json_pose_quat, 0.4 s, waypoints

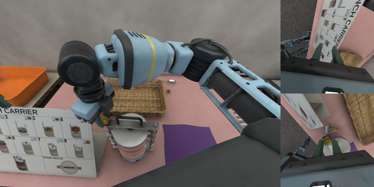R 385 30 1046, 1 1 -100, 77 -64 0, 27. L 439 279 1131, 0 0 -100, 97 -25 0, 32. Base. Head -18 46. Camera 162 -25 1370, 66 -22 -72, -31 -95 0
{"right": {"position": [0.385, 0.030, 1.046], "rotation": [0.003, -0.906, -0.423, -0.004], "gripper": 0.027}, "left": {"position": [0.439, 0.279, 1.131], "rotation": [0.000, -0.789, -0.614, 0.002], "gripper": 0.032}, "base": [0.000, 0.000, 0.000], "head": [-0.316, 0.800]}

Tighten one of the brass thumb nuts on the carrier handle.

{"right": {"rotation": [0.002, -0.945, -0.326, -0.004], "gripper": 0.025}}
